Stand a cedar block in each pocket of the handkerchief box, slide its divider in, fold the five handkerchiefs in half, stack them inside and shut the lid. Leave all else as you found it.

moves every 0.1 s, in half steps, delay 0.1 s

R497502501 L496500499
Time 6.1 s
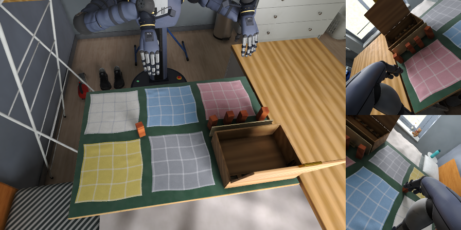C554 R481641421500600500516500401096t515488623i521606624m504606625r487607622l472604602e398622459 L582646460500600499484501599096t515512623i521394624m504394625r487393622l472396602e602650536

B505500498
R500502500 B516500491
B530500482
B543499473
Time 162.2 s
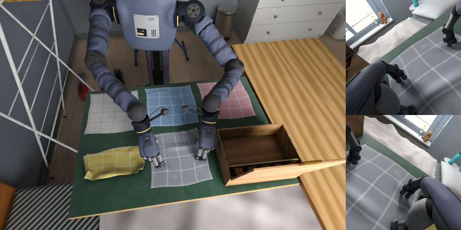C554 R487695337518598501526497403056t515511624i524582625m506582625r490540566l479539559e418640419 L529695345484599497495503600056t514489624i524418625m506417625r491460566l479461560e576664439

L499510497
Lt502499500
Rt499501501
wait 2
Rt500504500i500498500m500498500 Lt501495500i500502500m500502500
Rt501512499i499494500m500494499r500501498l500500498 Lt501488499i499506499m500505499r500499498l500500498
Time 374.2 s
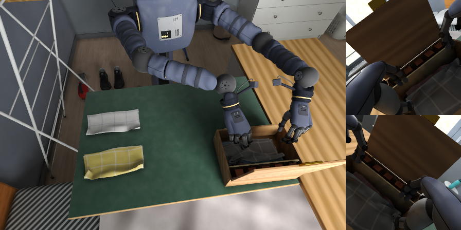C554 R565664342517598488529483406038t515520624i524573625m506573625r490541566l478539560e474620400 L607663347486598483505518598038t514480625i524427626m506427625r490459566l478461559e605638455

hold
R497500501 L497500501
R482500502500498500500 L481500506500498500500
R466500501502496501500e455502484 L462500510502496501500
R451500502502492501500e442502477 L447500513504492501500
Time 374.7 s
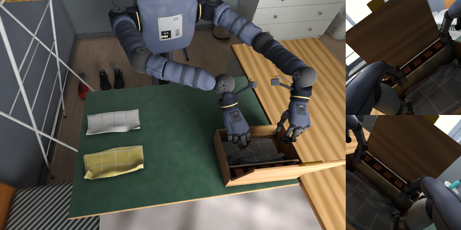C554 R563664342517598488530483406038t515520624i524573625m506573625r490541566l478539560e472620400 L605664348486598483504517598038t514480625i524427626m506427625r490459566l478461559e605638456

R444500503504490501500e436502477 L439500517504490499500
R438498501504490501500 L432502518504490499500
R434498502504490501500 L427500521504490501500
R427502504503488503500 L421502521504488501500
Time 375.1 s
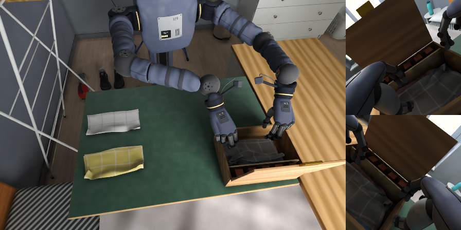C554 R551664342516598491537486408038t515520624i524573625m506573625r490541566l478539560e459620395 L592664351487598485497515599038t514480625i524427626m506427625r490459566l478461559e607640459

R423500502503488503500 L416500521504486501500
R420500504505488504500 L414500522504488499500
R420500504506488502500 L414500522506488500500e486500485
R423500502506488502500 L415502523506486502500e484494479
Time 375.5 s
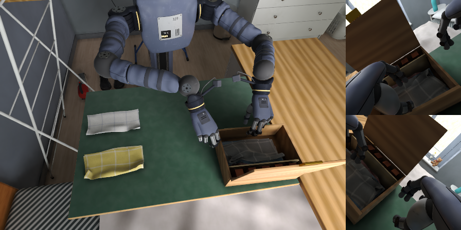C554 R535664343515599495545489411038t515520624i524573625m506573625r490541566l478539560e441620393 L574664356489598487488512598038t514480625i524427626m506427625r490459566l478461559e607642459

R425500503503488503500 L418500522504486501500e480498478
R427500504503488503500 L419500520504488501500
R428502504506488502500m500501500 L422502521506488500500t501497500i500501500
R429506502506490502500t500505500i499498500m500498500l501500499 L423506519506488500500t501498500m500501500
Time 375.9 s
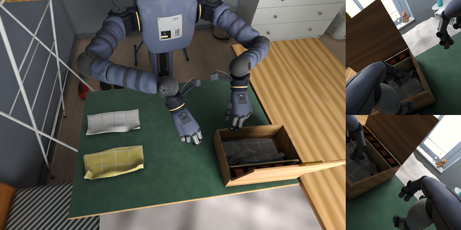C554 R519664344513599499553492415038t515520624i524573625m506573625r490541566l478539560e425621394 L556664360489599489478509597038t514480625i524427626m506427625r490459566l478461559e602642454

R430510501503490503500t500501500i500499500l501500500 L423510519504488499500
R429516502503488503500t500506500i499497500m500497500l500500499 L421516521504490501500i500501500
R427522504503488503500t500499500i500499500m500500501l500500501 L418520522504488501500
R427526504506488502500i500500501 L420526523504488499500
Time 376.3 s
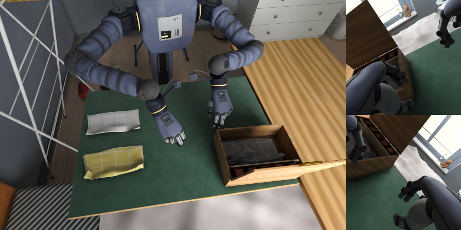C554 R503667344511599502560495420032t515524624i523571625m506571625r490541566l479539559e412622397 L540667365489599491469505595035t515478625i524428626m506428625r490459566l478461559e595643448

R429526502506488502500i500501500m500501500 L421528521504488499500e451508472
R434524502503490503500 L428528519504490501500e452506474
R439524504503492503500 L436524518504490501500
R450520504502492501500 L448522515504492499500
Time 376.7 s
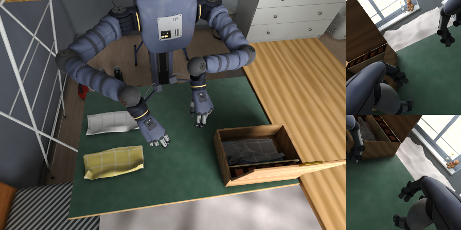C554 R488673345509599506566498425035t515522624i523572625m506572625r490541566l479539560e401625402 L524673369490599493461503592035t515478625i524428625m506428625r490459566l478461559e584646442

R463516502502494501500 L458516511503494499500
R478510501 L477508505
hold
hold
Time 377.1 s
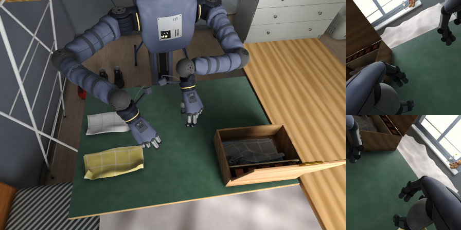C554 R481676345509599507568499427035t515522624i523572625m506572625r490541566l479539560e395627405 L516675371491599494458502591035t515478625i524428625m506428625r490459566l478461559e577647439

hold
B500500499
B500500492
B500500477
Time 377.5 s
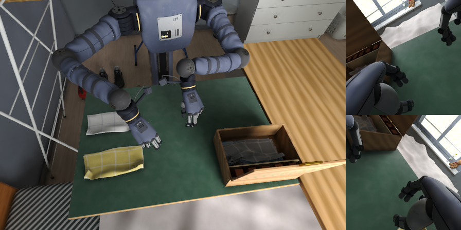C554 R481675345508599507568499427035t515522624i523572625m506572625r490541566l479539560e395627405 L516675370490599494458502591035t515478625i524428625m506428625r490459566l478461559e577647439

L497500501 B500500460
R494500500 L494500500500500500500 B500500446
B500500437
L497500501 B500500430
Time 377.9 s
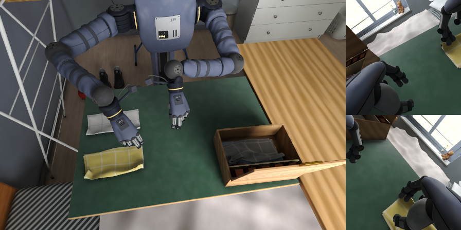C554 R460675347509599506558500419035t515522624i523572625m506572625r490541566l479539560e385627415 L498675368489599495470501595035t515478625i524428625m506428625r490459566l478461559e569647430

R499498502 B500500428
B500500430
B500500437
R502500501 B500500447
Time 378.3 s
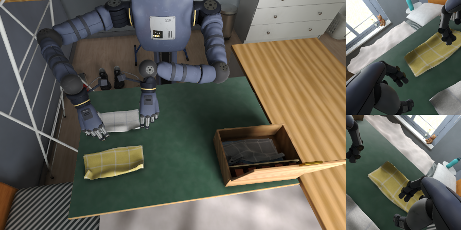C554 R427675356510599504540499409035t515522624i523572625m506572625r490541566l479539560e367627439 L468676369489599497490501599035t515478625i524428625m506428625r490459566l478461559e551647415

B501500460
R504500499 L504498499 B501500476
R505500498
R505500498 L505500498
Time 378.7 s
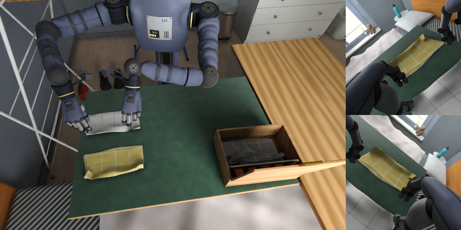C554 R411675363511599503531499405035t515522624i523572625m506572625r490541566l479539560e359627454 L454675372489599499500501600035t515478625i524428625m506428625r490459566l478461559e538647407

hold
hold
hold
R500516500 L498516499
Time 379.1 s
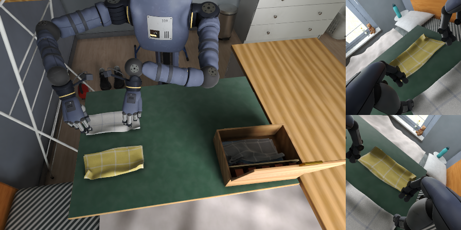C554 R412675363511599503531499405035t515522624i523572625m506572625r490541566l479539560e360627454 L455675371489599499500501600035t515478625i524428625m506428625r490459566l478461559e538647407

R502532501 L497532497
R501546503 L495546496
R499550502 L492548497
R499548502499498497500 L492548497500502500500
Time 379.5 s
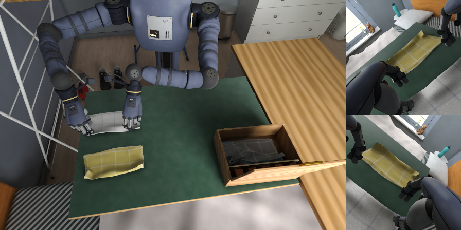C554 R412683363511599503531500405035t515522624i523572625m506572625r490541566l479539560e360629454 L454683371489599499500501600035t515478625i524428625m506428625r490459566l478461559e538650408

R502542501 L494542498
R502534501 L498534499
R502526501 L500526500
R499522502 L503522499
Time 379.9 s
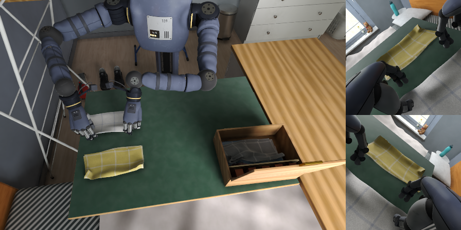C554 R413691363512599503532499405035t515522624i523572625m506572625r490541566l479539560e360633454 L453691370489599499501501600035t515478625i524428625m506428625r490459566l478461559e538655410

R500518500 L502520501
R500514500 L500516500
R502512501 L500510500e503498499
L500504500
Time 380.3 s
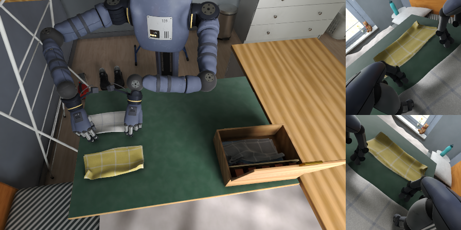C554 R412695363512599503532499405035t515522624i523572625m506572625r490541566l479539560e360634454 L453695370489599499501501600035t515478625i524428625m506428625r490459566l478461559e538657411

R500502500
L500502500
hold
Rl500500499 Lt500499500i500501500
R499502504t500505500i500498500m500498500 L501502504t500495499i500503500m500502500
R497502508t501511498i500495499m500495499r500500497l501500497 L499502508t500498500m500503500
R497502509t501516497i499492499m500492498 L501502509t500494499i499503499m500503499
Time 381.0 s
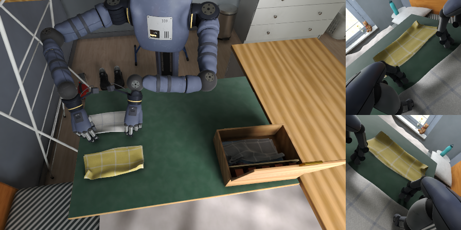C554 R412695363512599503532499405034t515523624i523571625m506572625r490541566l478539560e360635454 L453695370489599499501501600033t515477624i524429625m506428625r490459566l478461559e538656410

R497500509t501513497i499493499m500493498r500500497l501501497 L501502509t501489498i499505499m500505499r500500497l501500498
R497500509498500499500t501511497i500493498m500493498r500500497l501500497 L501500509t501484496i499508498m500508498
R497498508t501509498i500493499m500494499 L501500509497500501500t501489497i500506499m500506499r500500497l501499497
R497498508496500499500t500507498i500494499m500495499r500500497l500500498 L499498510496500501500t501487496i499508498m500507498r500500497
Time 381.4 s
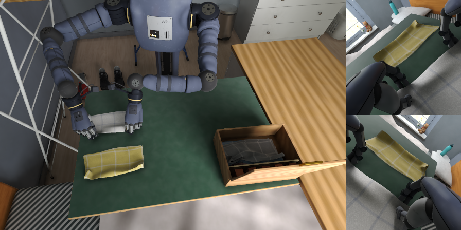C554 R412695365512599502532498405010t517539621i523563624m506564623r490541562l479539556e359635456 L453695372489599499501501600017t516466623i523435624m506434624r490460564l479461558e539657411

R499498508494500498500t498489504i501505502m500504503r500500505l500500504 L500498511496500501500m500505499l501499498
R499498510494500498500t499494503i500503501m500502502r500500504l500500503 L500498511494500500500t500493498i500505499m500505499r500500497l500500498
R497498509494500498500t500501500i500499500m500498500r500501501l500501501 L500500511494500500500t500496499i500504499m500504499l500500498
R497500509494500498500t501514495i499492498m500492497r500500497l500500497 L501500509494500500500t500495499i500505499r500499497l500500498
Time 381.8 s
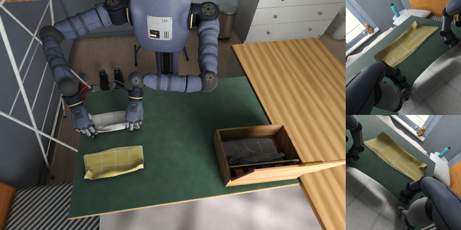C554 R411695367513599499532495405012t516536623i523563625m506563624r490540564l479539558e357635459 L453695374488599495501505600000t517455619i522441623m506441623r490459561l479460555e539658411

R497500509496500499500t501513495r500500497l501500497 L501500509494500500500i499505499m500503499r500499497l500499498
R500500506t500508498r500500497l501501498 Lt500496499l500499498
Rt500503499m500498500r500500497l501501498 Lt500499500i500503500m500502500r500499498l500499498
R500500500t500501500i500498500m500499501l500500498 Lt500502501i500502500m500500501
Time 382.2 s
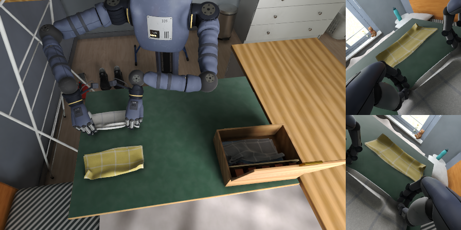C554 R411695369514599496532492406000t516545620i523558624m506557622r490541561l479540555e356635461 L453695376488599491501509600000t516455620i523443623m506443622r490459557l478459552e540658411

Rt500499501i500499500m500500501r500501497l500500498 Lt499504502i500500501m500499502r500499499l500499499
Rt500497502i500500501m500501501 Lt499505502
Rt499497502l500501499 Li500499501r500500501l501500501
Rr499501500 Li501500500r500500502l501501502
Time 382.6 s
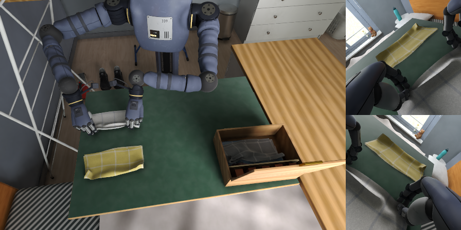C554 R411695369514599496532492406000t516543621i523558624m506557623r491541558l479540552e356635461 L453695376488599491501509600001t516458622i523443624m506442624r490458556l478458551e540658411

Rt500502500i500498500m500498500l500501501 L500496500t500502501
Rt501509496i500494498m499495498 L500488500t500504501i501498500m500498500r500501504l500500502
Rt502514494i499492497m499493497l500501500 L499482497502500501500t500509502i500494501m500495501r500501504l500500503
Rm499493498r500501499l500500499 L499480496504500499500t500514501i500488501m500489501r500503505l500501503
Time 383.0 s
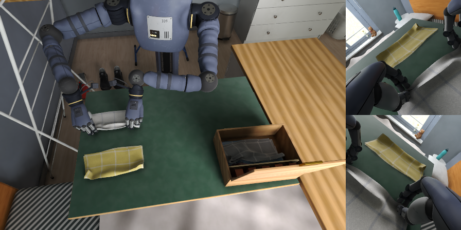C554 R411695369514599496532492406000t516543622i523556624m506556624r490542558l478541553e356635461 L453694376488599491501509600004t515461623i524443624m506441624r490458559l478459553e540658411

Rm500494498r500501498 L498482493508500501500t500509501i500494501m500494501r500502504l500501503
Rl500500499 L496486492511500500500t500511500i500490500m500490500r500501503
L498490493509500499500m500494500l500500502
Rt501513495i499493498 L499492496504500499500r500499501
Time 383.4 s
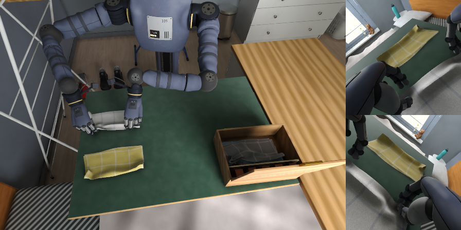C554 R411695369514599496532492406000t516544622i523556624m506554623r490543556l478541552e356635461 L452691375488599497501503600026t515474624i524433626m506432626r490461564l478460557e538656410

Lr500499501
L500500500r500499501l500500501
Rm500494497
Ri499492497
Ll501501501
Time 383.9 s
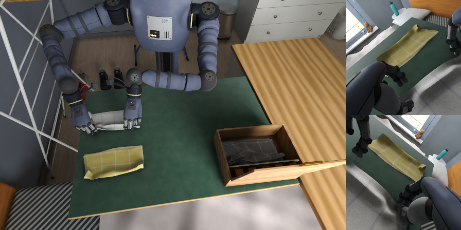C554 R411695369514599496532492406000t516544622i524556625m507555624r490543556l478542551e356635461 L452690374488599499501501600037t515479624i524427625m507427626r490460566l478460559e538656410

L500502500
Rt501514494 L501508498
L501514496
L501518496
L501518496
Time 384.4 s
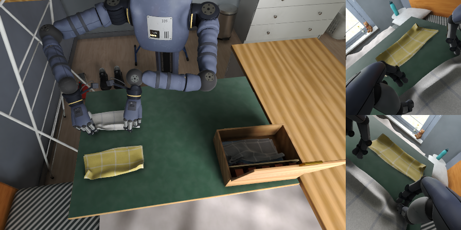C554 R411695369514599496532492406000t516544622i524556625m507555624r490543556l478542551e356635461 L452691374488599499501501600037t515479624i524427625m507427626r490460566l479461559e538656410

L501514498
L500510500
L500508500
L500508500e501496498
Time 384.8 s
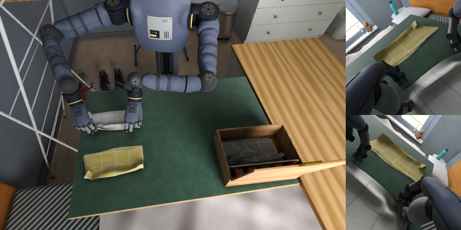C554 R411695369514599496532492406000t516544622i524556625m507555624r490543556l478542551e356635461 L452694373488599499501501600037t515479624i524427625m507427626r490460566l479461559e538658411

hold
hold
L501504504t500499500i500501500m500502500
L500502506t500497500
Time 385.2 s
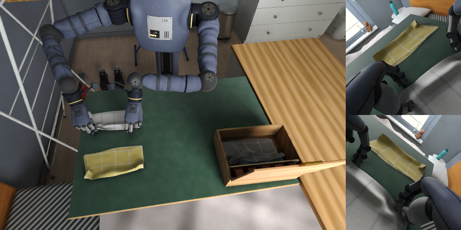C554 R411695369514599496532492406000t516544622i524556625m507555624r490543556l478542551e356635461 L452695373488599498501502600037t515479624i524427625m506427625r490460566l479461559e538657411

L501502509t500491499i500505500m500505499r500500498l500500498
L500502511500500500500t501488498i499506499m500506498r500500497
L500502511t501484496i499509498m499509497l501500497
L499502508498500499500t501488497m499507498r500500497
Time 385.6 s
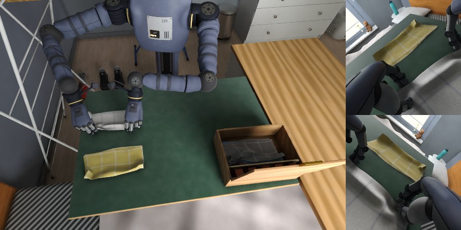C554 R411695369514599496532492406000t516544622i524556625m507555624r490543556l478542551e356635461 L452695375488599499501502600026t515472623i523431625m507431624r490460564l479461558e539658411

L500500506496500501500t501488497i500507499m500507499r500500497l501499498
L500498506496500501500i500505499m500505499l500500498
L502498507496500501500t500494498i500505499m500504499r500500497l500500498
L499498508494500500500t500495498i500505499m500504499l500500498
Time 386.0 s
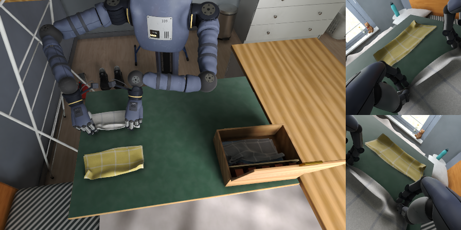C554 R411695369514599496532492406000t516544622i524556625m507555624r490543556l478542551e356635461 L452695376488599496501504600002t517457620i523440623m506440622r490460561l479460555e539658411

L499500508494500500500t500496499m500504500r500500497l500499498
L500500506494500500500t500496499i499504499l500499498
L501500504t500495499i499505499m500504500r499499498l500499498
Lt500496499
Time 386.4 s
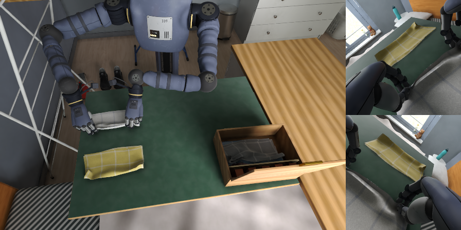C554 R411695369514599496532492406000t516544622i524556625m507555624r490543556l478542551e356635461 L452695378488599492501508600000t517455620i523442623m506443623r491460558l479459553e539659411

Lt499500501i500503500m500501500l500499499
Lt499502501i500502500r500499499
Lr500498499
Lt500495498i499505499m500503499
Lt501491496i499506498m500505498
Lt501490496
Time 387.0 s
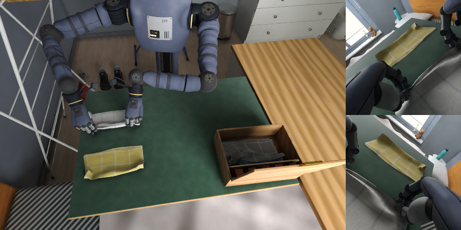C554 R411695369514599496532492406000t516544622i524556625m507555624r490543556l478542551e356635461 L452695378488599491501509600000t516457621i523444624m506445623r490458556l478458551e539659411

Li499506498
hold
Lm499504499
Li499507498m499505499
R499496502498500499500 L502494501t501489496
R501490503 L501488503m500505498
